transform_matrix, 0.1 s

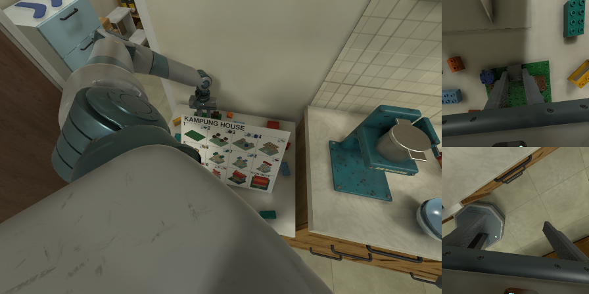R 443 -359 311, 0 0 -100, 0 -100 0, 128. L 416 583 32, -10 -10 -99, -70 71 0, 31. Base. Head 51 59. Camera 97 53 800, 33 41 -85, 78 -63 0
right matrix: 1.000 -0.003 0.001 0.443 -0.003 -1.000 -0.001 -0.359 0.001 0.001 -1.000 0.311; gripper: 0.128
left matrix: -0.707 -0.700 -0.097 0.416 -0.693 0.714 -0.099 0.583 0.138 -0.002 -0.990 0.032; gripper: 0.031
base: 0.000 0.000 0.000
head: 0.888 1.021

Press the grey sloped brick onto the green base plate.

right matrix: 1.000 -0.003 0.000 0.443 -0.003 -1.000 0.000 -0.359 0.000 0.000 -1.000 0.311
left matrix: -0.707 -0.701 -0.098 0.415 -0.694 0.713 -0.099 0.586 0.139 -0.002 -0.990 0.032; gripper: 0.001
head: 0.886 1.021
